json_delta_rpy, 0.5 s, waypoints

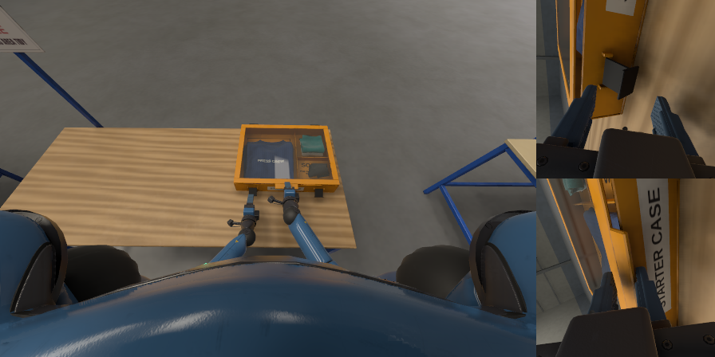R 522 -98 102, 87 0 -50, -50 0 -87, 24. L 455 88 59, 89 0 -45, -45 1 -89, 64. Base. Head 0 60. Camera 96 1 926, 50 0 -87, 0 -100 0

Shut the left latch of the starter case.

{"right": {"position": {"x": 2.1, "y": -0.1, "z": -5.9}, "rotation": {"roll": -0.1, "pitch": -0.2, "yaw": 0.0}, "grip": 0.25}, "left": {"position": {"x": 17.2, "y": -0.7, "z": 5.4}, "rotation": {"roll": -0.1, "pitch": -6.1, "yaw": 0.0}, "grip": 0.94}, "base": {"forward": 0.1, "left": -0.1, "turn_left": 0.0}, "head": {"pan": 0.1, "tilt": -0.1}}
